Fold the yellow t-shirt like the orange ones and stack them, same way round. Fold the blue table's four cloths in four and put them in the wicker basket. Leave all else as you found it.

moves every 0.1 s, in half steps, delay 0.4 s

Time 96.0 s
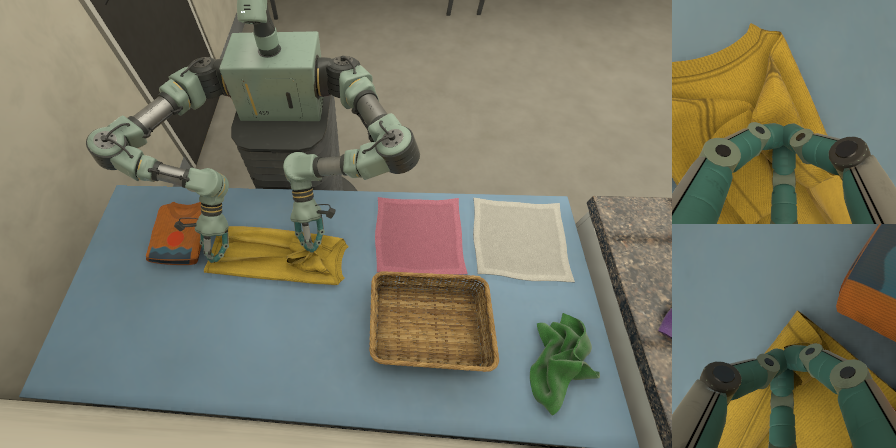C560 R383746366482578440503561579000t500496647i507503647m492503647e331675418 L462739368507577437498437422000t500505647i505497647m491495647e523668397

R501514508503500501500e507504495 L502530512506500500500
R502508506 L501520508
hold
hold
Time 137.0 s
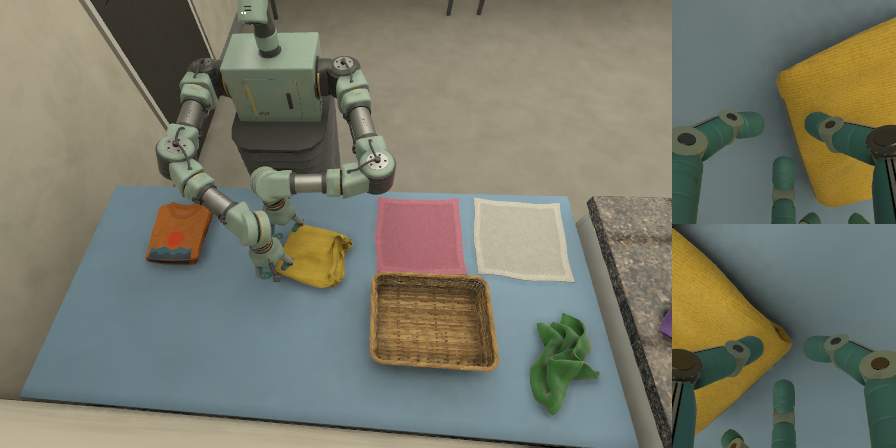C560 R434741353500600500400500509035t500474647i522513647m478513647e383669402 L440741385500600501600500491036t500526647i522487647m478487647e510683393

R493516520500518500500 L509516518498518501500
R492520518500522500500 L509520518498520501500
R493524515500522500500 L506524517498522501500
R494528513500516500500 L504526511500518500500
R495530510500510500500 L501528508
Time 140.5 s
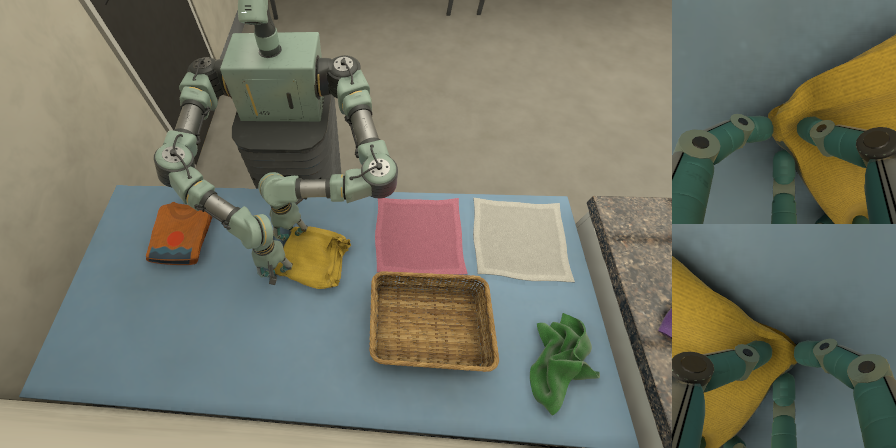C560 R433753357501600500403501526020t500481647i514509647m484509648e379676401 L443753389500600500596500473021t500519647i515492647m483490647e512690394

Ri493496499m506497499 Li495503500m505503500
Ri493496499m506497499 Lt500501501i494504499m506504499
Ri493496499m506496499 L499504503i493504499m506504499
Ri492495498m507496499 Li493504499m506504499
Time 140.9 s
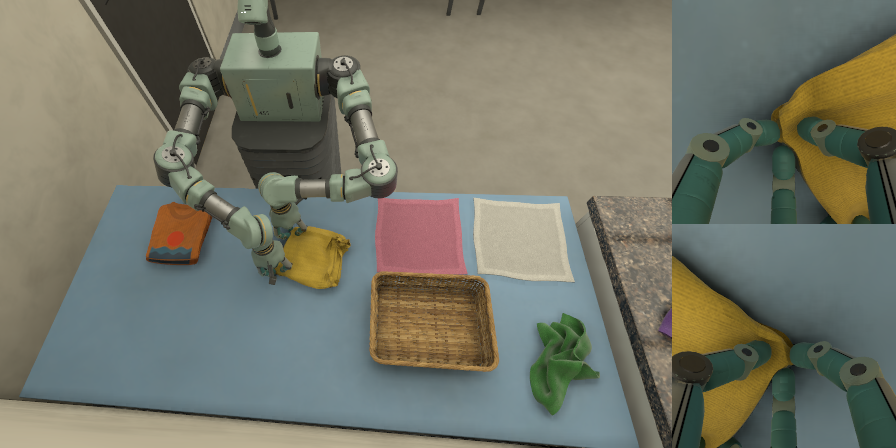C560 R432753357501600500403501526015t500480647i512507648m488507648e379676401 L442753389500600500596500473015t500520646i510494647m487492647e512690394

Ri492495498 Lm506504499
Rt500512495i482490488m517491489 Li495503498m506504499
Rt500525487i469482473m531483474 L501504502m506504499
Rt500533479i459478456m540478457 Lt500489496i482509489m515509490
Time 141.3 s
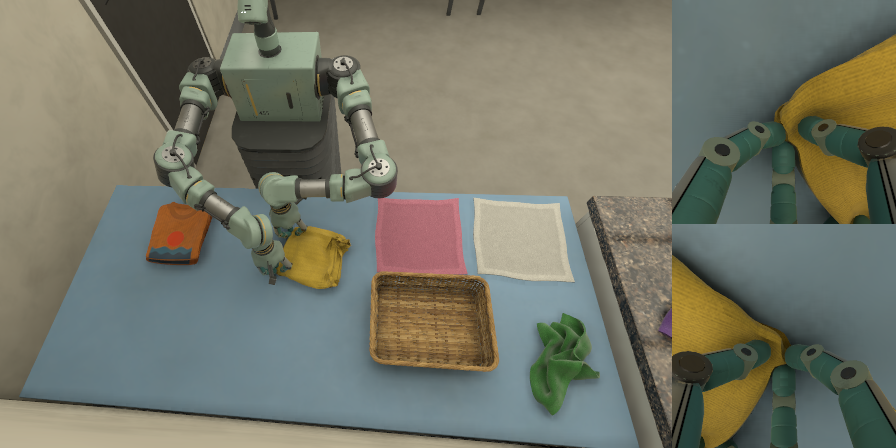C560 R432753358501600500403501526010t500480647i508505649m491505648e379676401 L442753389500600500596500473009t500521646i506497648m491495648e512690393

R499500503t500527482i460480458m540481460 Lt500477488i468517473m529517475
R499500503 Lt500468480i459522456m538522458
R499502503i461481460m536479462 Lt500472482
Lm538519460
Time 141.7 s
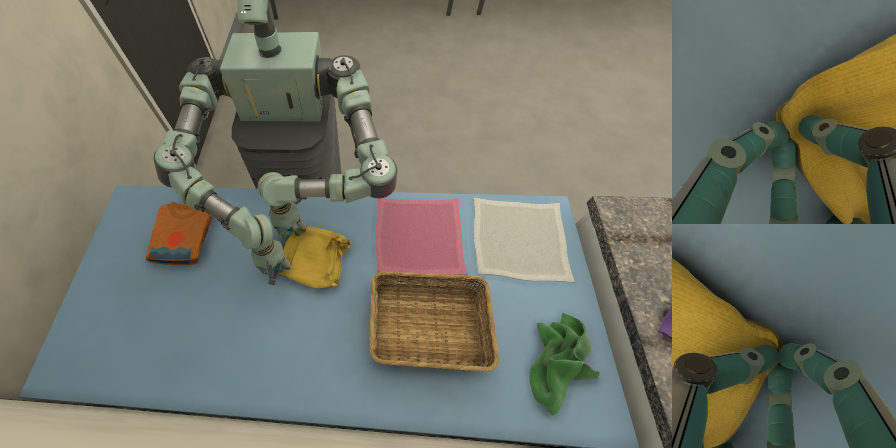C560 R432753358501600500403501526001t500487644i506500648m493501647e379676401 L442753389500600500596500473006t500521647i505498649m494496649e512690393

hold
hold
L501504502
R499504503
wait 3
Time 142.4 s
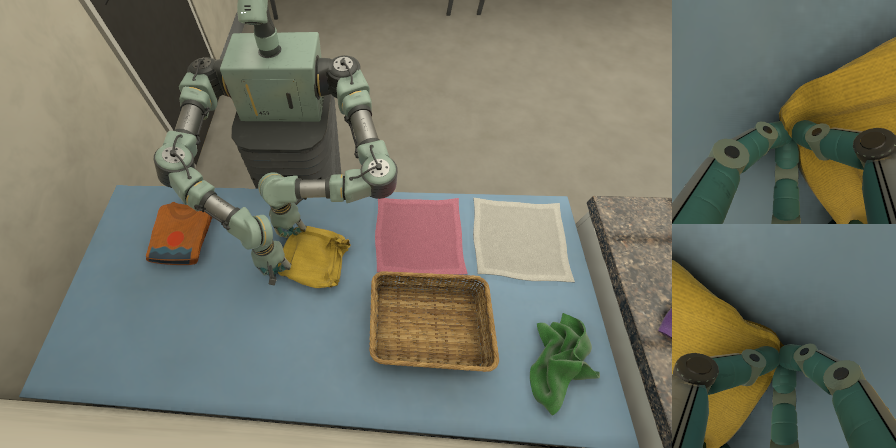C560 R432753357501600500403501526000t500488644i506500647m496503647e379677401 L442753389500600500596500473000t500515644i504501648m495500647e512690394

hold
L501504502
hold
hold
hold
hold
R499504503
L501506504
hold
L501504504
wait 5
R501496504 L503496501
R501488504 L503488501
R503476503 L504476500
R503466503 L505466502
R505456502 L505458502
R506452504 L505452502
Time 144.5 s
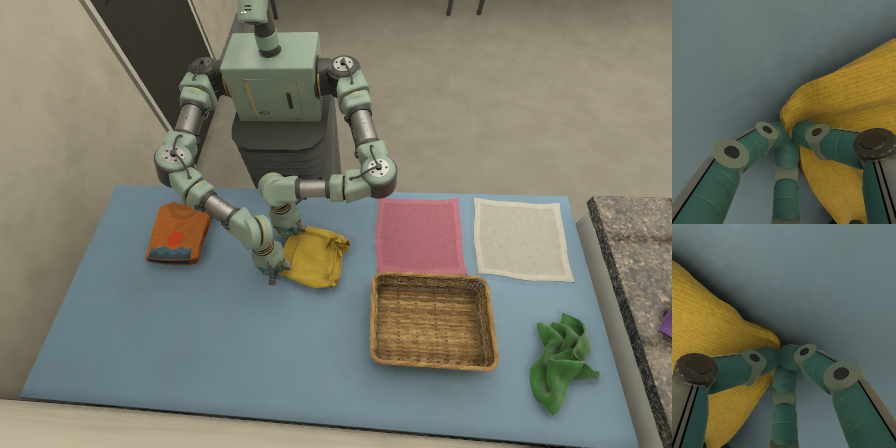C560 R432753357501600500403501526000t500488644i506500647m496503647e379677401 L442753389500600500596500473000t500515644i504501648m495500647e512690394

R507450502 L507450502
R511450500 L507452502
R512452498 L508454499
R512456498 L508458499
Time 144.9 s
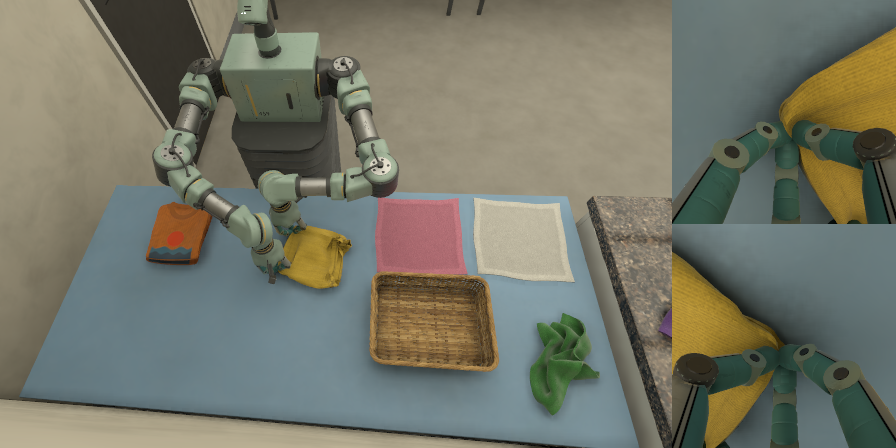C560 R433749357501600500403501526000t500488644i506500647m496503647e379674401 L443749389500600500596500473000t500515644i504501648m495500647e513687393

R510462498 L510462498
R508468499 L508468499
L504478500
hold
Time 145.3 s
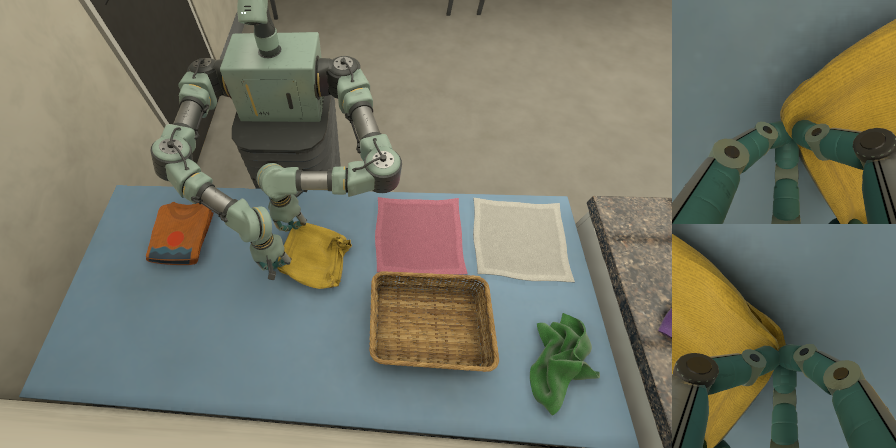C560 R434742357501600500403500526000t500488644i506500647m496503647e381669402 L444742389500600500596500473000t500515644i504501648m495500647e514682394

hold
hold
hold
hold
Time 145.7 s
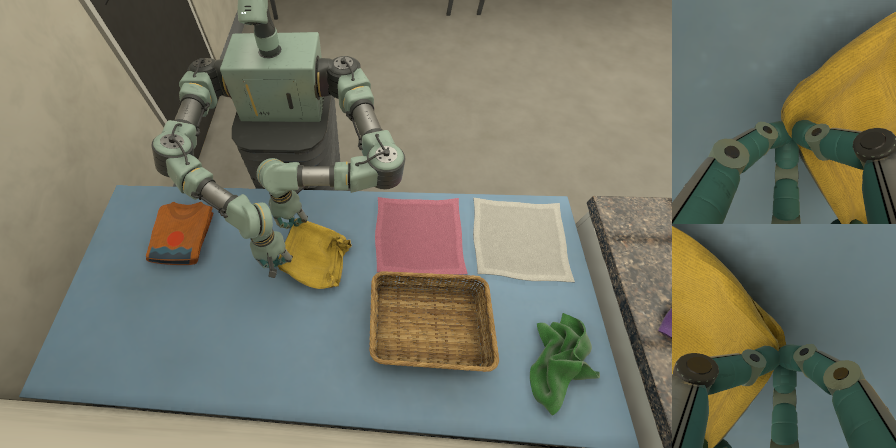C560 R436737356500600500403500526000t500488644i506500647m496503647e383666402 L446737388500600500596500473000t500515644i504501648m495500647e515679394

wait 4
R501490504 L503490503
R505480502 L505482502
R511470502 L510472503
R513464501 L511466502
R513460501498500501500 L515462501
R515456501 L515458501
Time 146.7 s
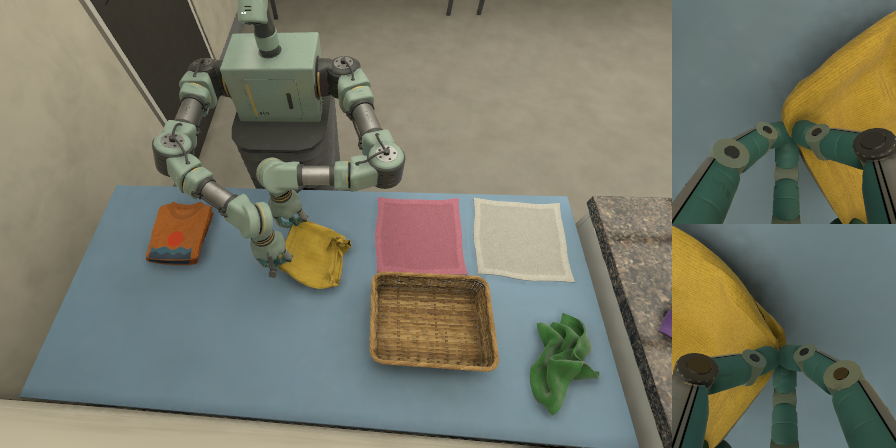C560 R436736356500600500403500526000t500488644i506500647m496503647e383666402 L446736388500600500596500473000t500515644i504501648m495500647e515678394

R516454503 L517452500500498500500
R517450504 L516450503
R517446504 L516444503
R517442504 L516444503
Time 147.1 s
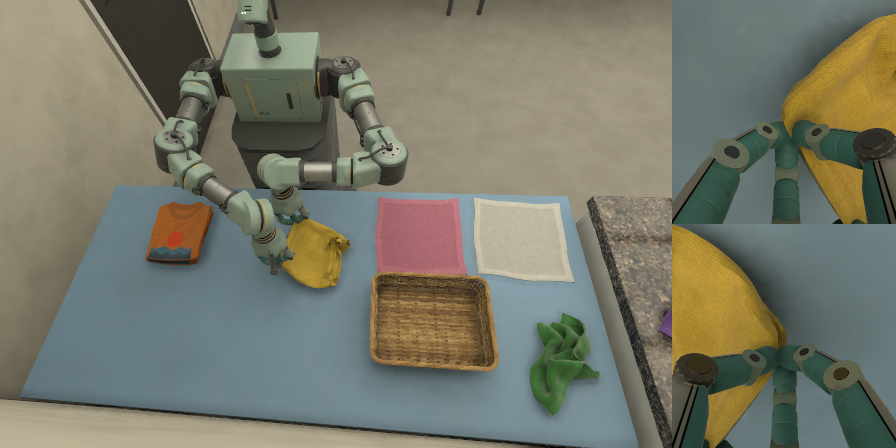C560 R438732356500600500403500526000t500488644i506500647m496503647e385663403 L448732388500600500596500473000t500515644i504501648m495500647e517675395

R514440503500502500500 L516440503
R515438505 L518438504
R513434506 L517434504500502500500
R514432508500502500500 L517432506
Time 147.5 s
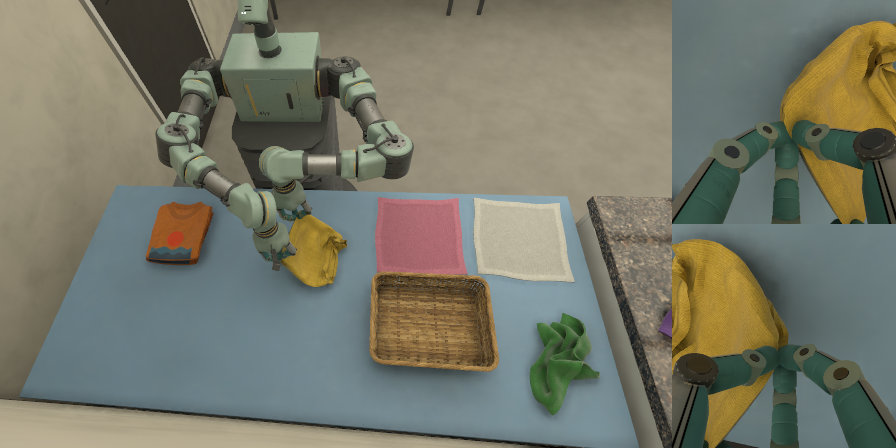C560 R441725356500600500403500526000t500488644i506500647m496503647e388659404 L450725388500600500597500474000t500515644i504501648m495500647e520671396

R514430508 L515430507500504500500
R510430509500504500500 L516430509
R509430512500506500500 L512430510499506498500
R502432516500510500500 L509432512499508498500
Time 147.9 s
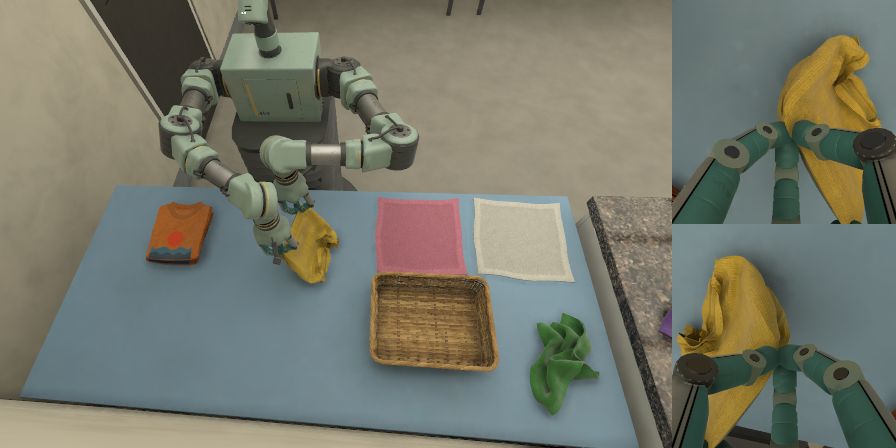C560 R444715356500600500404500527000t500488644i506500647m496503647e392654405 L453715388500600500597500474000t500515644i504501648m495500647e522664398

R492432518500516500500 L501430515499516498500
R481432524500520500500 L496430517500520500500
R468432529500524500500 L493432520500524500500
R461436534500524500500 L491438521500524500500
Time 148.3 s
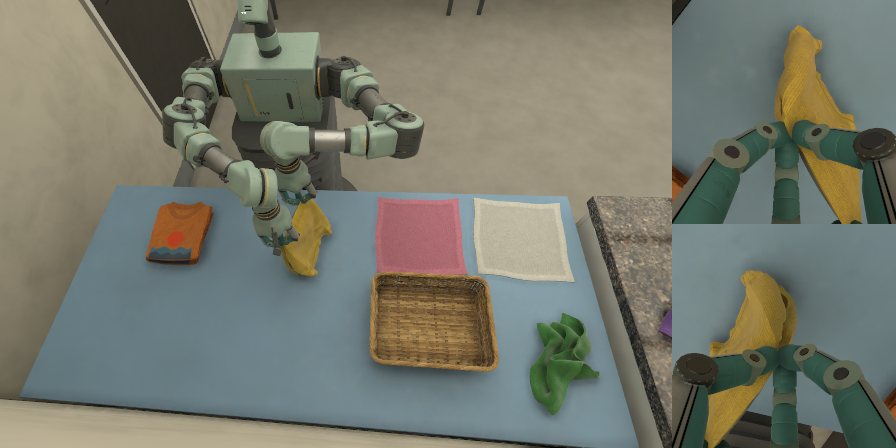C560 R446704357500600500404500528000t500488644i506500647m496503647e396648408 L456705389500600500596500472000t500515644i504501648m495500647e524657400

R456446536500526500500 L491446521500526500500
R455456538500528500500 L487456518500528500500
R452464537500532500500 L485464516500532500500
R450470538500534500500 L480470516500534500500t500474483
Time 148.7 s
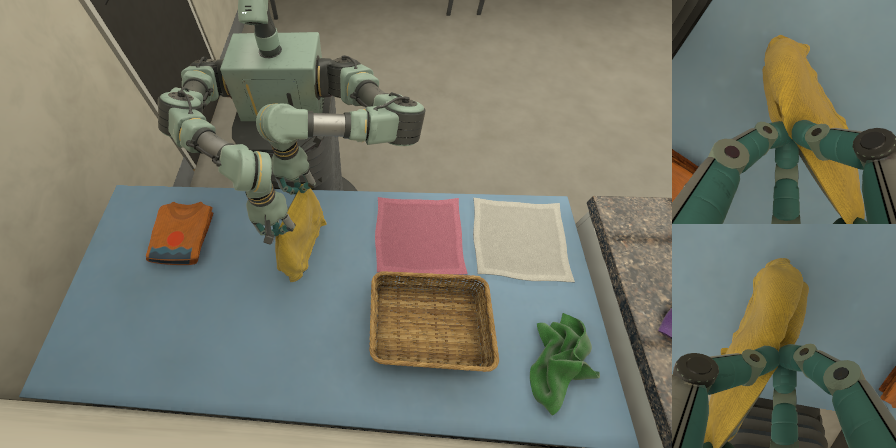C560 R444694360500600500407500537000t500488644i506500647m496503647e395641411 L457694391500600500593500463000t500515644i504501648m495500647e524649403

R448474537500534500500 L478474515500534500500
R446478537500532500500 L474478516500532500500
R446482537500530500500 L473482514500530500500
R448486537500528500500t500525483 L473486512500528500500
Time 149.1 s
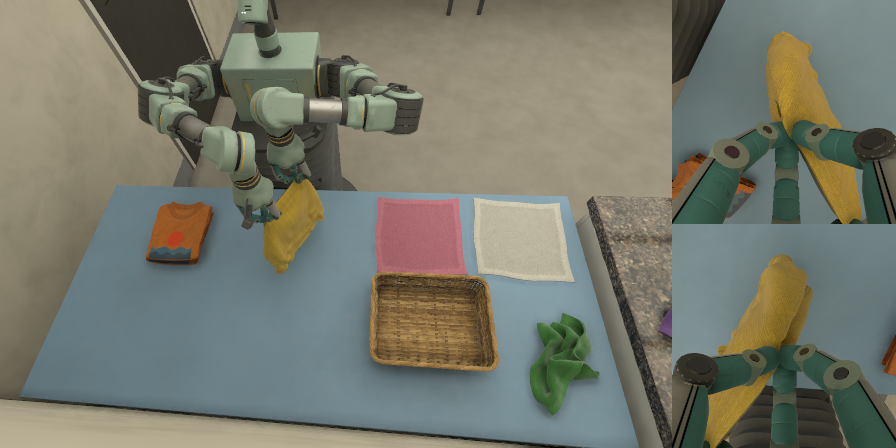C560 R438686365500600500414500551000t500488644i506500647m496503647e386635413 L455686394500600500586500450000t500515644i504501648m495500647e522644405

R452490533500524500500 L476490511500524500500
R459494528500520500500 L480492510500520500500
R471496519 L486496507500514500500
R485496512500508500500
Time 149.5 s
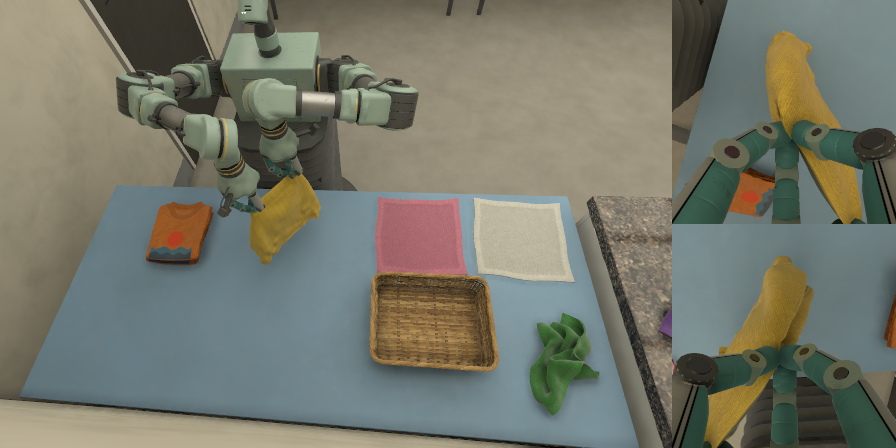C560 R429683371500600499425500566000t500488644i506500647m497503646e375631416 L452683396500600500576500435000t500515644i504501648m495500647e519641405

hold
hold
hold
hold
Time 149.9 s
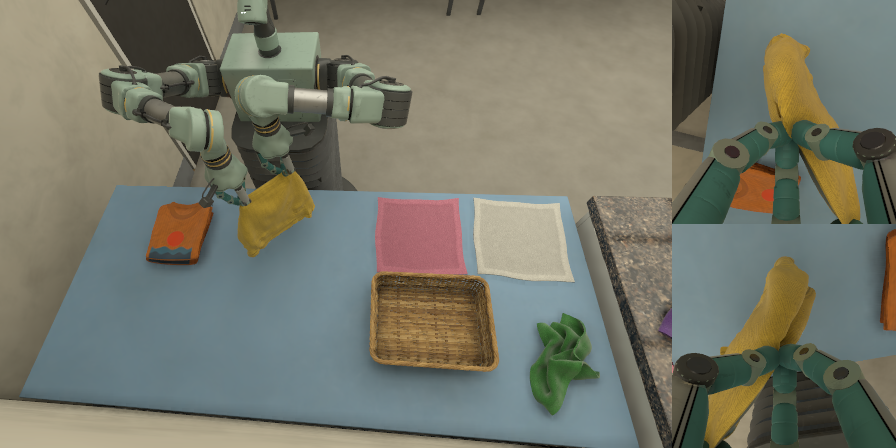C560 R423682375500600499433500574000t500488644i506499647m497503646e367630418 L448682397500600500567500426000t500515644i504501648m495500647e516639405

hold
hold
hold
hold
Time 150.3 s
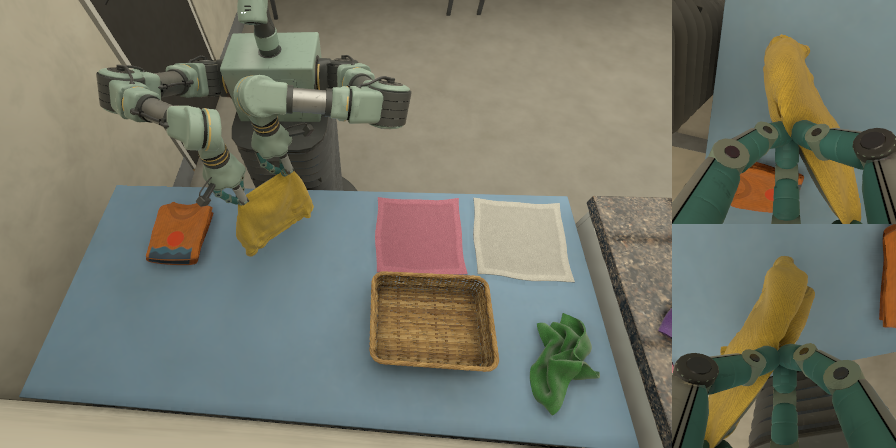C560 R422682376500600499434500575000t500488644i506499647m497503646e366630419 L448682397500600500566500425000t500515644i504501648m495500647e515639405

hold
hold
hold
hold
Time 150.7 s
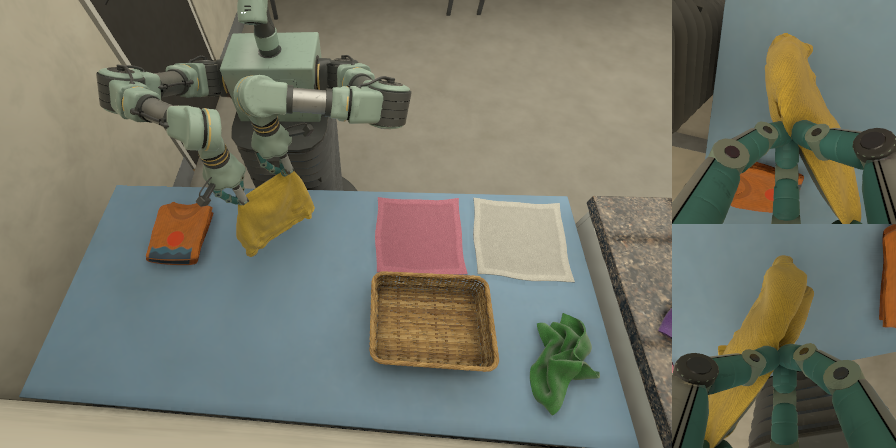C560 R422682376500600499434500575000t500488644i506499647m497503646e366630419 L448682397500600500566500425000t500515644i504501648m495500647e515639405

hold
hold
hold
hold
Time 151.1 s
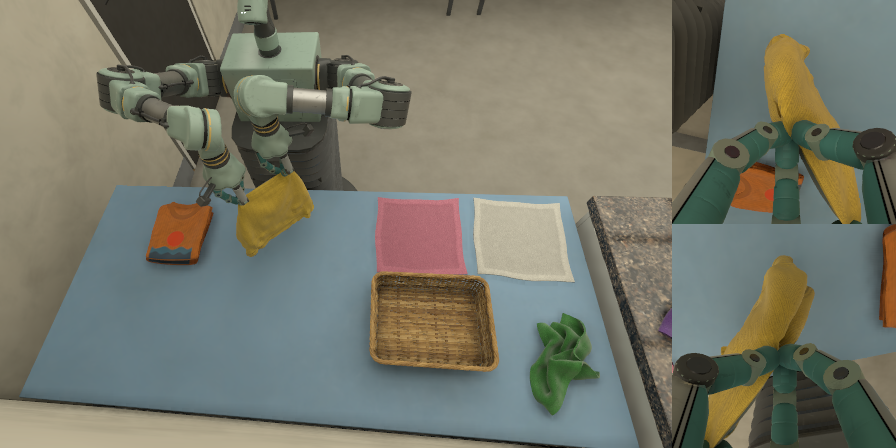C560 R422682376500600499434500575000t500488644i506499647m497503646e366630419 L448682397500600500566500425000t500515644i504501648m495500647e515639405

hold
hold
R515500499499496498500 L511500502499496498500
R532504494499492496500 L524502502496492495500
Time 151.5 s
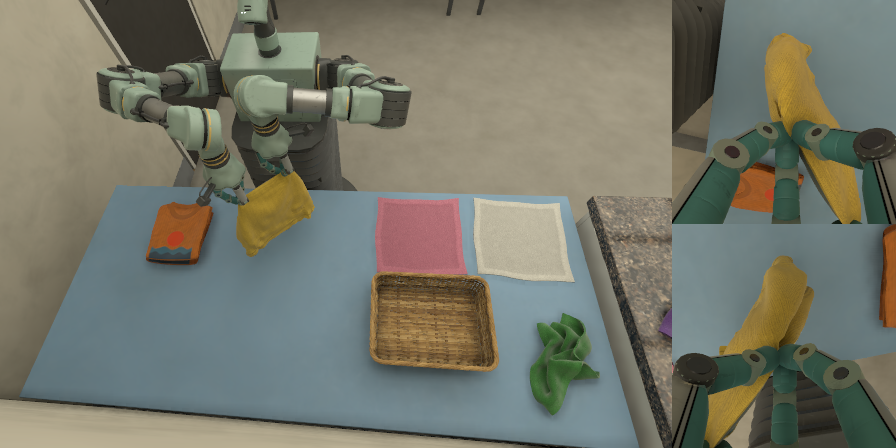C560 R422682376500600499434500575000t500488644i506499647m497503646e366630419 L448682397500600500566500425000t500515644i504501648m495500647e515639405

R551506489497488493500 L539504500495488493500
R561508486497484493500 L547506500495486491500
R566510484496484491500 L552508497496484491500
R570512482496482489500 L554510497496482489500
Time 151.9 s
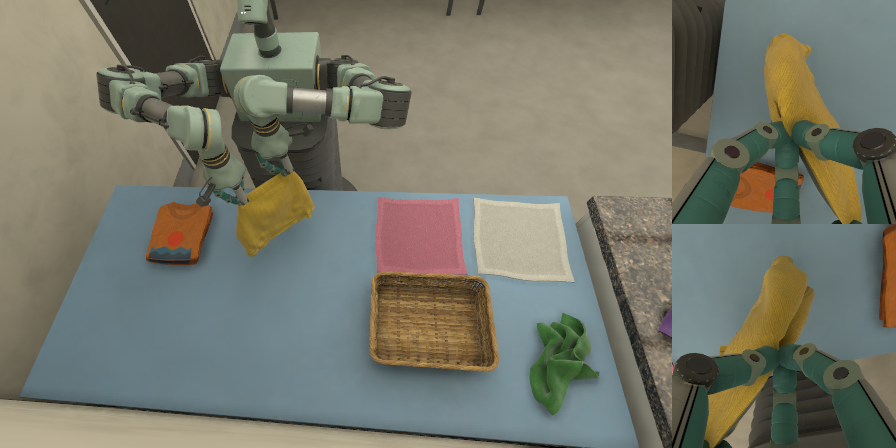C560 R422682375500600499434500575000t500488644i506499647m497503646e367630418 L448682397500600500567500425000t500515644i504501648m495500647e516639405

R574512481493480488500 L557512498496480489500
R578514479493478488500 L557512498495480487500
R580514481493476488500 L559514499493478488500
R582516480494476485500 L561516496493476486500
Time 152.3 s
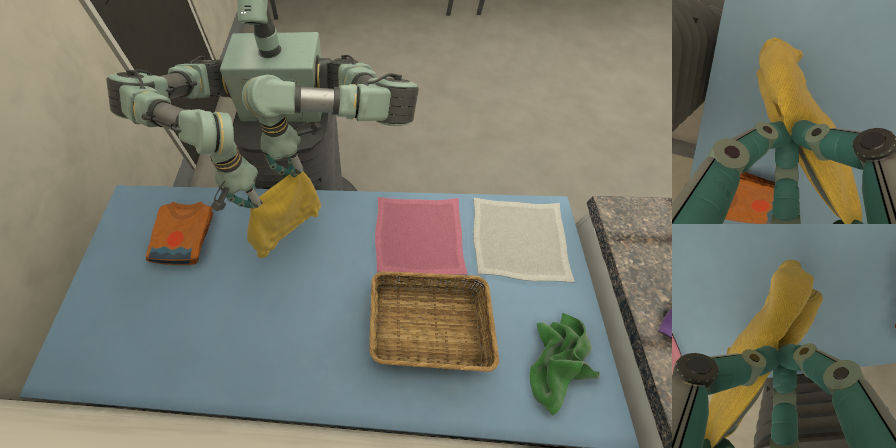C560 R431683373504600498429504570000t500488644i506499647m497503646e373632416 L455683396504600498572496430000t500515644i504501648m495500647e520639407

R583518482494474485500 L561518496493474486500
R581518482494474483500 L561518496494474483500
R582520484493476486500 L558518495492476484500
R582520484490478485500 L558518495492478484500
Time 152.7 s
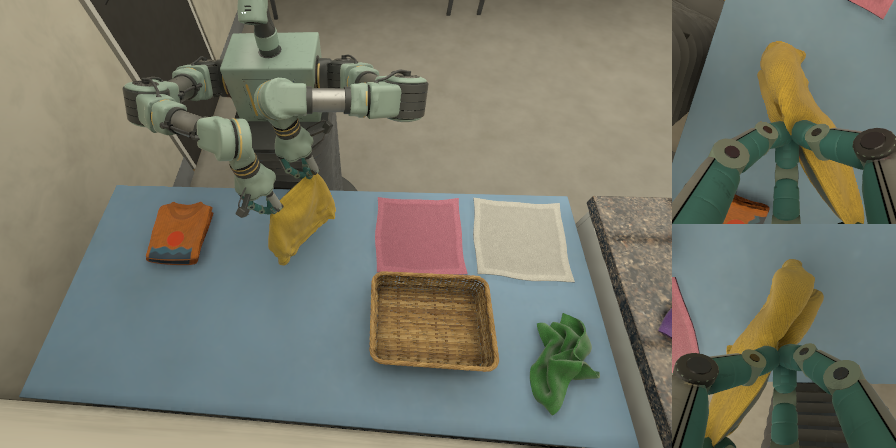C560 R444686369510599496421510561000t500488644i506499647m497503646e381636413 L464686395511599496578489439000t500515644i504501648m495500647e526639409

R586520485490480485500 L559520497491480486500
R588522484488480485500 L561522496491480486500
R586524485488480485500 L558522495489480487500
R580524485488480485500 L555524494490480485500
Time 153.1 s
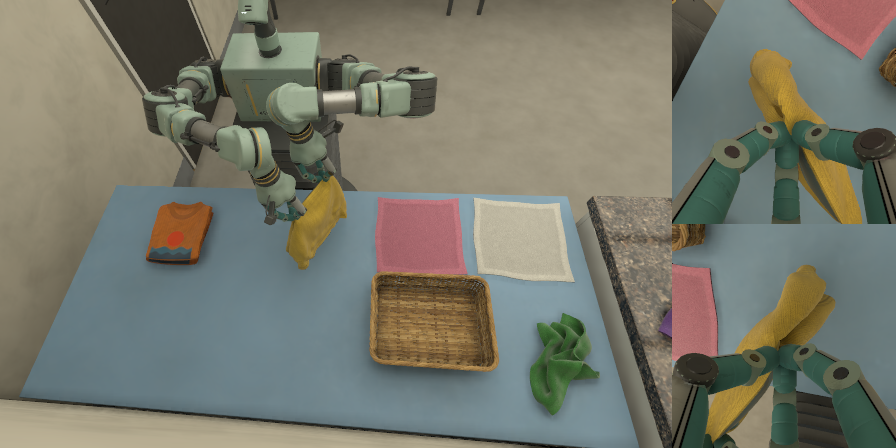C560 R457689366519598495415519549000t500488644i506500647m497503646e390641410 L475689394519598494585480451000t500515644i504501648m495500647e531639412

R564526489488480485500 L545526496490480485500
R548528491490482485500 L533528498490482485500
R526532496491486488500 L515532501491486488500
R506536500495490491500 L499536503493490492500
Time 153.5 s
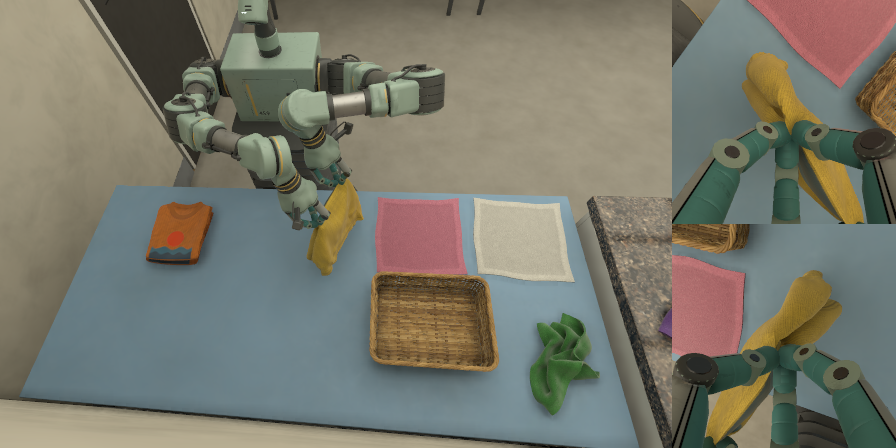C560 R472693362527596492412528538000t500488644i506500647m497503646e400647409 L485693393527596492588472462000t500515644i504501648m495500647e536640414

R488540502497494497500 L484540504497494497500
R476544505 L476546505
R464550507 L463550505500498500500
R454554509 L453554507
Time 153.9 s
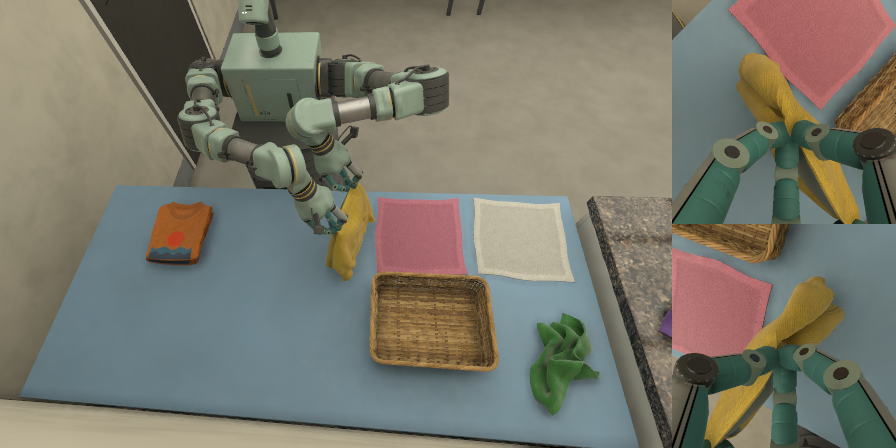C560 R481698360535593490411536527000t500488644i506500647m497503646e404652408 L492697392536593490589463473000t500515644i504502648m495500647e538641415

R440560512502500499500 L438558511
R428562512e420546481 L428562514503500501500
R421564512502498499500 L424564514
R422566514502498499500 L424566514503500501500
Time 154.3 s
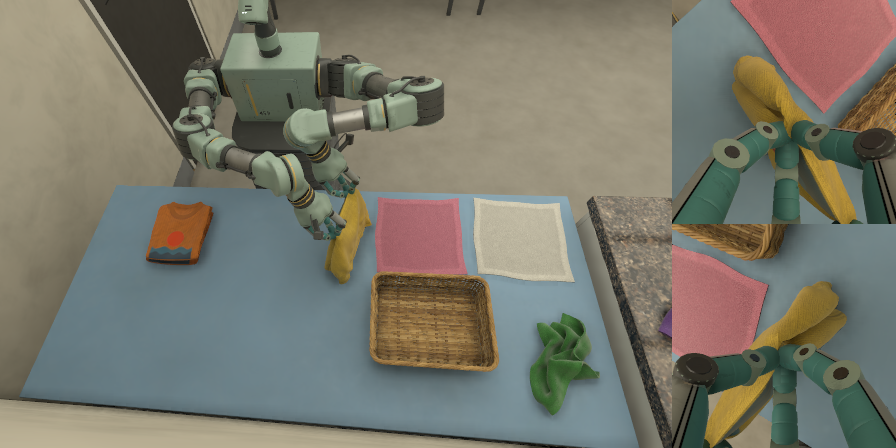C560 R480704360536593490411538524000t500488644i506500647m497503646e399656406 L490704392537592490589461476000t500515644i504502648m495500647e535645411

R424568514 L423568512
R424568514 L424568514
R424568514 L426568513
R426566513 L428564512
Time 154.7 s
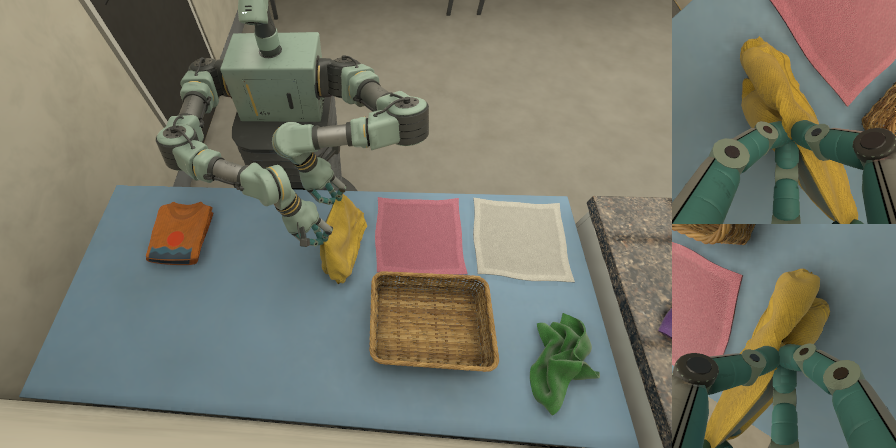C560 R469715361537593491411538524000t500488644i506500647m497503646e387662403 L479715394537592491589462476000t500515644i504502648m495500647e526652403

R430562513 L431562511
R436560511 L434560512
R440556512 L440558512
R444554510 L444554510
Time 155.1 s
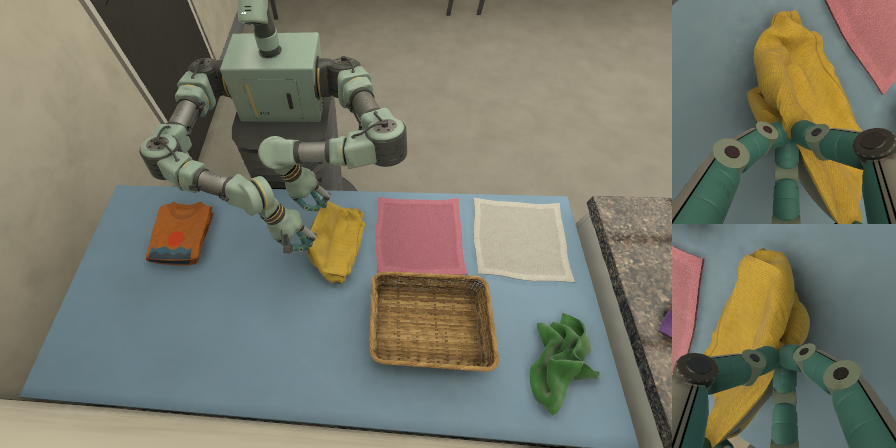C560 R457726363537593491411538524000t500488644i506500647m497503646e374669402 L467726395537592491589462475000t500515644i504502648m495500647e514661396

R450548510 L450548510
R454544509 L454544509
R460538508 L460538508
R464532507 L464534507
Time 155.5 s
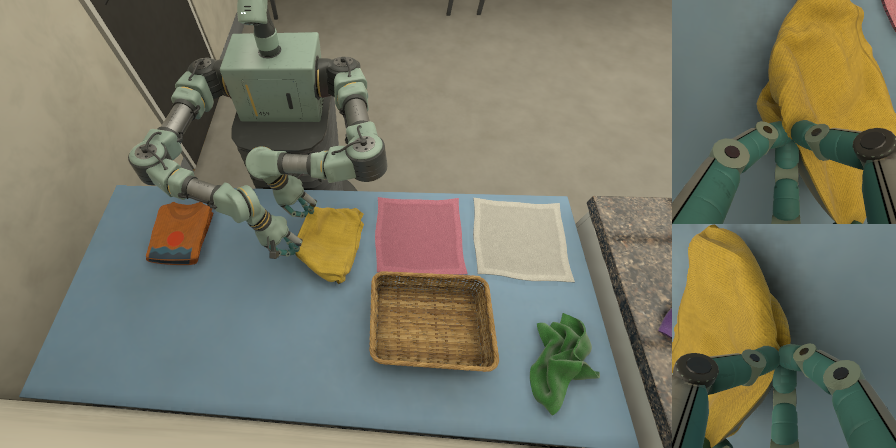C560 R447736365537593491411538524000t500488644i506500647m497503646e363675403 L456736397537592491589462475000t500515644i504502648m495500647e502669392

R471528507 L471528507
R474524505 L475524507
R477520507 L479520506
R479518506 L481518505
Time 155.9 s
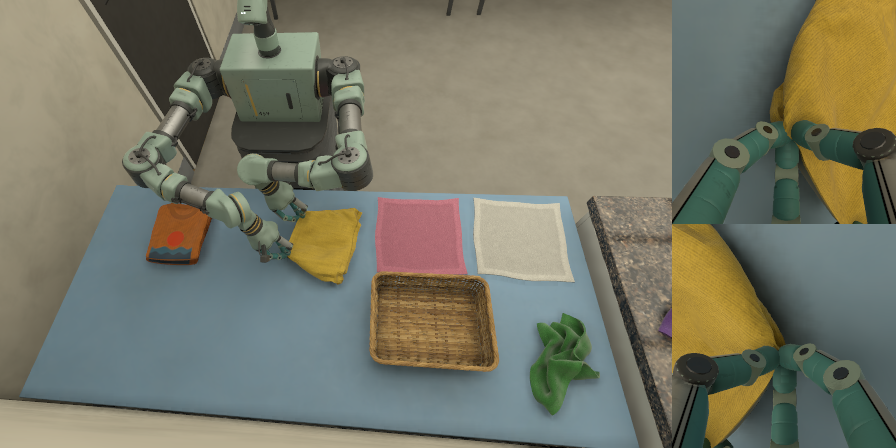C560 R439744366537593491411538524000t500488644i506500647m497503646e356680405 L449744398537592491589462475000t500515644i504502648m495500647e494676391

R483514506 L482514504
R487512505 L486512503i460519458
hold
hold
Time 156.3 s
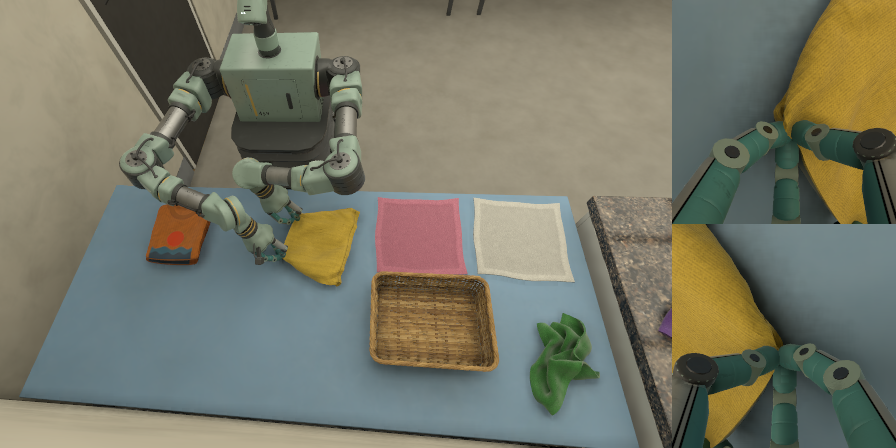C560 R434749367537593491411538524000t500488644i506500647m497503646e352683406 L444748399537592491589462475000t500515644i504502648m495500647e489679391

hold
hold
hold
hold
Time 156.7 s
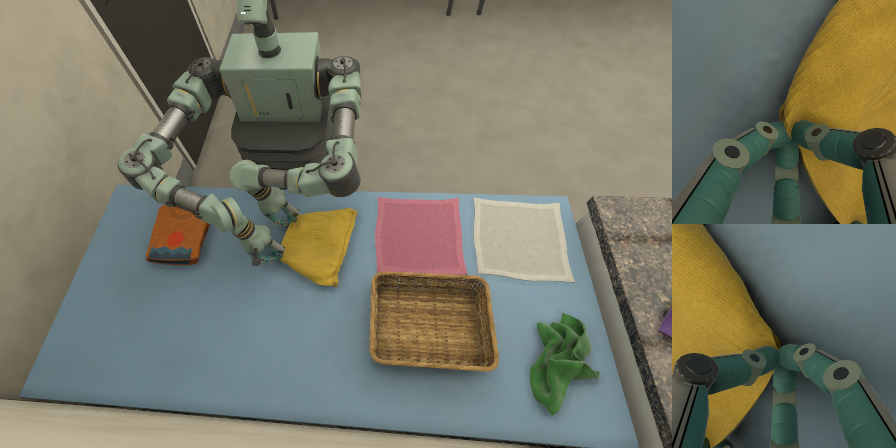C560 R432751367537593492411538524000t500488644i506500647m497503646e350684407 L441751399537592491589462475000t500515644i504502648m495500647e487681391

L503498503
hold
hold
L503498501
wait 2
R501498502500504500500t500522486i464483465m532481467 Lt500477486i464517464m534517466
R501498502500506500500t500509494i482494484m514491485 L501498502501500502500t500489494i483506483m516507484
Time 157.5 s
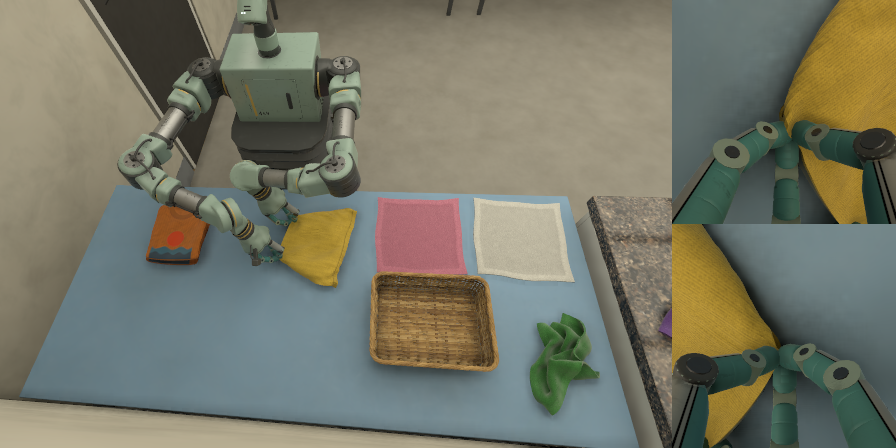C560 R432751367537593492411538524000t500488644i506500647m497503646e350684407 L442751399537592491589462475000t500515644i504502648m495500647e487682391

R501496502500508500500t500493501i507508497m491505498 L501498502501500504500t500505501i508492497m493493498
R499496503500510500500t500487503i516513499m482510500 L501496502502500506500t500511503i518486499m483488500
R500494504500512500500t500484505i519514501m479510502 L501496502501502508500t500514504i520486500m481488501
R500494504500514500500t500490503i514509502m486507502 L501494502501502508500t500509503i515490502m487492502
R501494504500514500500t500497501i505503501m494503501 L501494502501502508500t500502501i506496501m495497501
R501492502500514500500t500501500 L501494502503502507500t500499500i501500501
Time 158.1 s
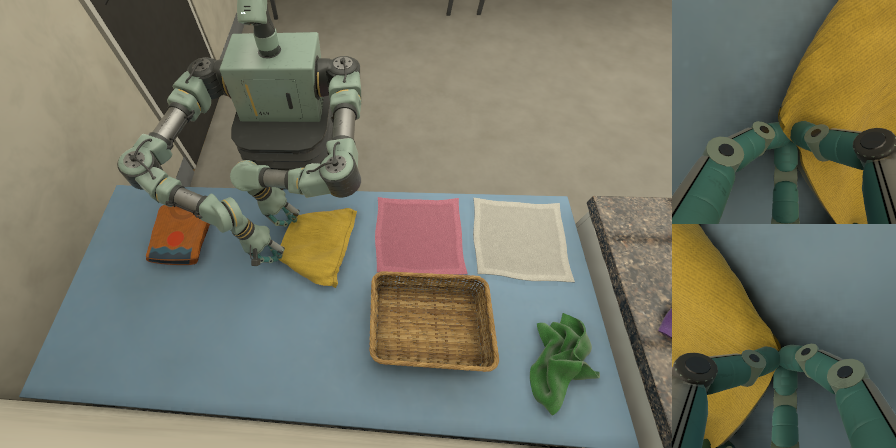C560 R432751367537593491411538526000t500488642i506501645m496504644e350684407 L442751399537593491589463475001t500514643i505499646m494498645e487682391

R499490503501516502500m501500500 L499490503503502507500
R499484503501518502500 L499484503504502509500i499501500
R499472503499518503500 L499474503502502510500
R499462503498518501500 L501462504502502510500
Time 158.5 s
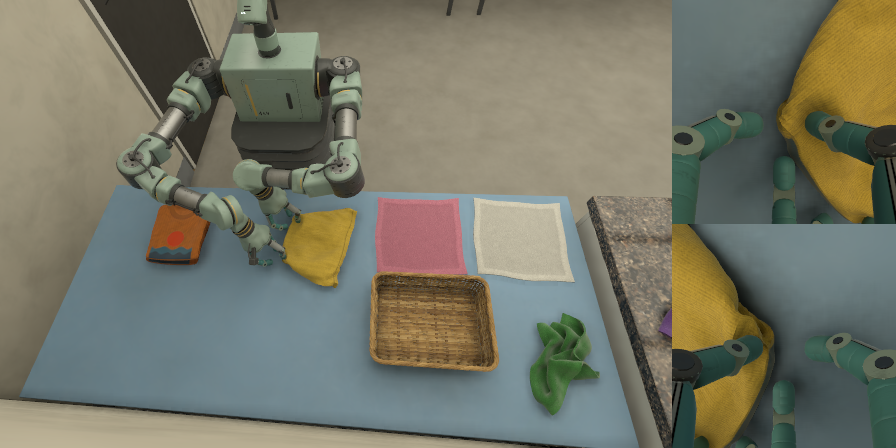C560 R431751367536593488413538532037t500473647i523513646m477513646e349684407 L442751399533594492591466474037t500526647i523487646m477487646e490682391

R499456503498520501500 L501456504502502510500
R502456499500520500500 L506456504504502509500
R516458492500520500500 L522458507504502511500
R535462485500520500500 L544462509504502511500
